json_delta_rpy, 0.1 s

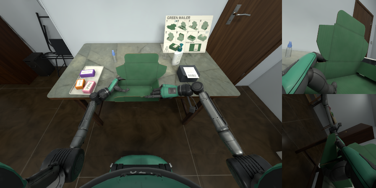R 495 -114 783, 41 32 -86, -12 95 30, 66, tips 21 37 124, 27 144 97, 2 92 130, -13 78 122, -21 37 54. L 593 89 790, 24 -88 -42, -84 3 -54, 50, tips 16 -15 122, 21 -81 126, 4 -80 125, -12 -81 122, -28 -83 109. Base. Head 0 45. Camera 135 -1 1282, 61 0 -79, 0 -100 0

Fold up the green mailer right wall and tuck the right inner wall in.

{"right": {"position": {"x": -0.2, "y": -0.5, "z": 0.8}, "rotation": {"roll": 1.8, "pitch": 0.2, "yaw": -0.3}, "grip": 0.53}, "left": {"grip": 0.63}}
